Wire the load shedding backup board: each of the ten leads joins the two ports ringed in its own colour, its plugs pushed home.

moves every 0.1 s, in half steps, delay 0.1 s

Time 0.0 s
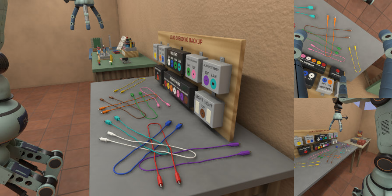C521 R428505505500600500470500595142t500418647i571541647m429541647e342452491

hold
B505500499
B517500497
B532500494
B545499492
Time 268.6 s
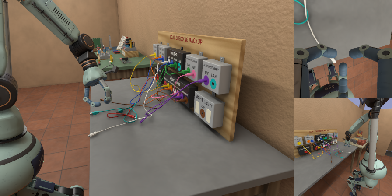C521 R456576433534586463465475410027t500478633i518511633m481511632e382461421

hold
R510510513500490500500
R521520528503478500500
R530528537504468498500
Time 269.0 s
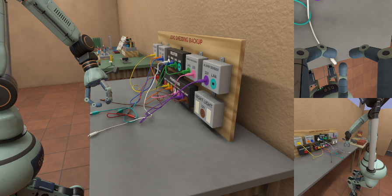C521 R457577435536586465470475408027t500478633i518511633m481511632e383461422

R533532542505462496500
R537538547507454498500
R536538549510448497500
R530534547511446498500
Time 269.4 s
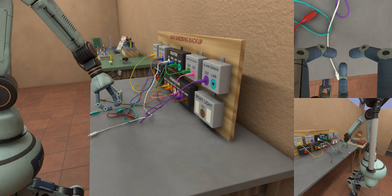C521 R465585445546587481499479402027t500478633i518511633m481511632e389462426

R521528546511446498500
R512520544513446500500
R502514541512446504500
R491508536510446507500
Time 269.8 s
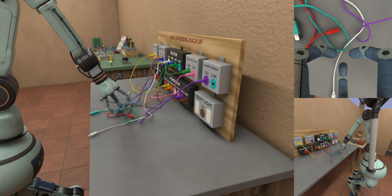C521 R469591457547588511543488410027t500478633i518511633m481511632e395464428

R486502532508446509500
R480500530506446512500
R475500526502448517500
R472500524497448520500
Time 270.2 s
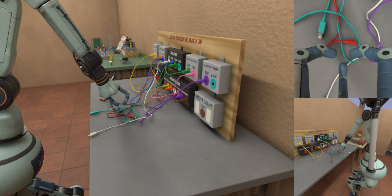C521 R464592464530590531575497434027t500478633i518511633m481511632e397465427

R472502521496450522500
R473502522495452524500
R475502526491452526500
R479500529488452526500
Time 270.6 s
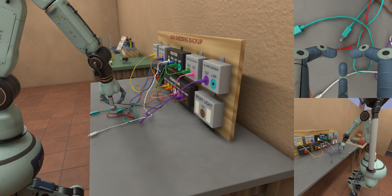C521 R458592468505594533592508462027t500478633i518511633m481511632e400466428

R480500530487452528500
R483500530485454526500
R483500530484456525500
R482500531484456525500
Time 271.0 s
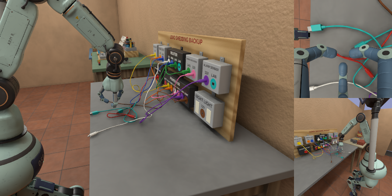C521 R453592474477595519597525494027t500478633i518511633m481511632e409471434

R481500533484454525500
R479500532484454525500
R477502530484456525500
R475504526485460524500
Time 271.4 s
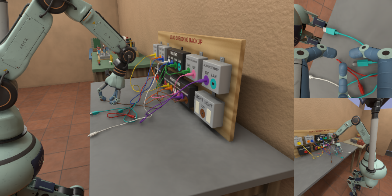C521 R448592480456590496587544522027t500478633i518511633m481511632e418479444

R475506524486464522500
R474510518486470519500
R473518510487476518500
R473524500488486516500
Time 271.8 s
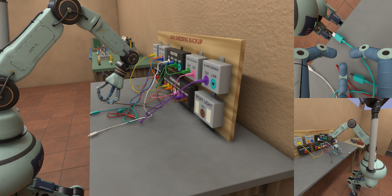C521 R442594484446580473571560537027t500478633i518511633m481511632e423488455

R476526492490494513500
R486518492
hold
hold
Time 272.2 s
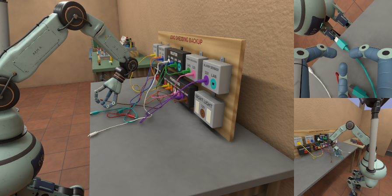C521 R438598483442574466565567537027t500478633i518511633m481511632e425493460

hold
R489510494502498501500
R478520489
R477528488
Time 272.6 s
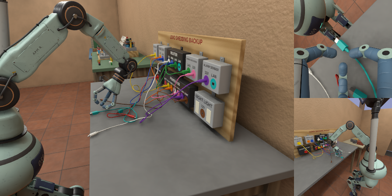C521 R435600482442574467564567538027t500478633i518511633m481511632e425493460

R481530488
R486524492
R492516497
R498508499
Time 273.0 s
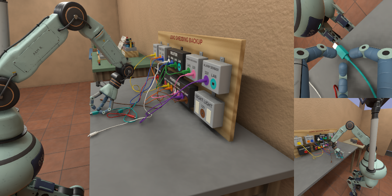C521 R432605480442574467564567538027t500478633i518511633m481511632e426494460

hold
R498502499m500500501
hold
Rt500505500i495497500m504498501
R500504500
Rt500505500m505498500
